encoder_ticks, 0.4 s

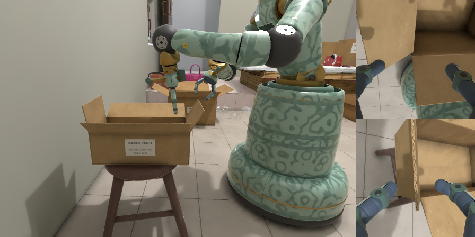R joints 50 10 -65 112 17 -72 62, 397 135 475, 39 56 -73, 86 5 50, 30, tips 0 -21 96, 0 21 96. L joints 62 48 -34 80 69 -101 110, 485 288 474, -12 -19 -97, 8 -98 18, 49, tips 0 30 96, 0 -30 97. Torso joints 5. Camera 460 829 613, 3 -95 -31, -100 -4 2
2618,2160,1308,3323,2243,1232,2752,30,0,-21,96,0,21,96,2753,2592,1665,2959,2832,902,3300,49,0,30,96,0,-30,97,5

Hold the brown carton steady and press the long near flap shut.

2619,2161,1308,3323,2245,1233,2750,30,0,-21,96,0,21,96,2742,2605,1673,2948,2876,865,3265,50,0,30,96,0,-30,97,5
